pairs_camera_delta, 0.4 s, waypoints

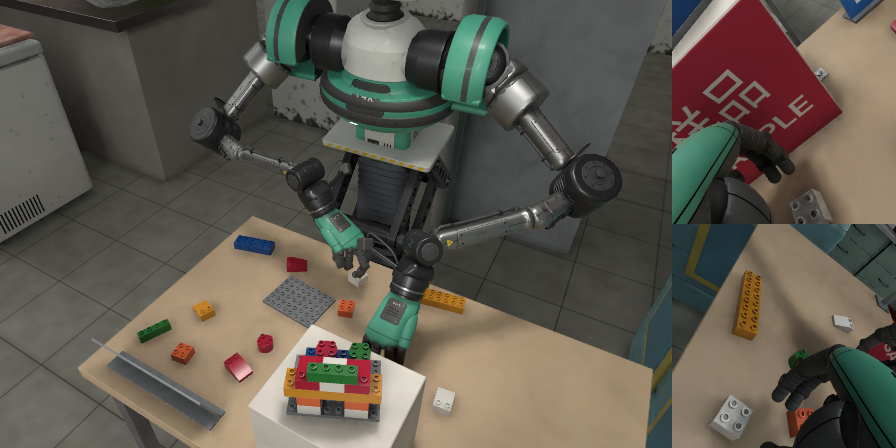R 28 88 1073, 1 78 63, 74 41 -53, 35, tips 15 22 124, 24 72 126, 6 72 125, -10 40 66, -21 39 60. L 79 241 899, 1 77 63, 54 -54 65, 45, tips 15 -17 124, 24 -76 125, 6 -77 125, -10 -40 66, -22 -39 60. Base. Camera 812, 0 -78 -63

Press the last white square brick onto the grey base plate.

R: position x=+22 y=-1 z=+24 rotation rx=+0.0 ry=+1.9 rz=+1.6 grip=+9 thumb thumb_x=+0 thumb_y=-5 thumb_z=+0 index index_x=+0 index_y=+4 index_z=+0 middle middle_x=+0 middle_y=+4 middle_z=+0 ring ring_x=+0 ring_y=+0 ring_z=+0 little little_x=+0 little_y=+0 little_z=+0 | L: position x=+0 y=+0 z=+0 grip=+1 thumb thumb_x=+0 thumb_y=+0 thumb_z=+0 index index_x=+0 index_y=+0 index_z=+0 middle middle_x=+0 middle_y=+0 middle_z=+0 ring ring_x=+0 ring_y=-1 ring_z=-1 little little_x=+0 little_y=+0 little_z=+0 | base forward=+0 left=+0 turn_left=+0.0
